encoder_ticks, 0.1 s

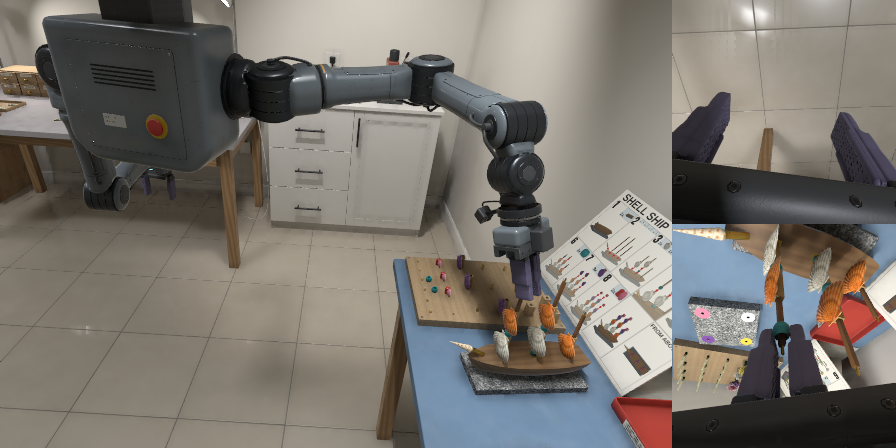R joints 100 58 84 96 64 -5 -113, -133 -788 987, -28 -32 -91, 75 -66 0, 14. L joints 0 2 15 99 10 -99 -25, 415 369 710, 0 0 -100, 0 100 0, 94. Torso joints 388. Base. Camera -758 -571 1430, 84 18 -51, 25 -97 6
3182,2709,3005,3139,2779,1987,760,14,2048,2066,2219,3172,2159,918,1767,94,388,0,0,2048

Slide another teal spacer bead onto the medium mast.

3171,2714,3067,3135,2724,1977,765,0,2048,2066,2218,3172,2159,918,1768,94,388,0,0,2048
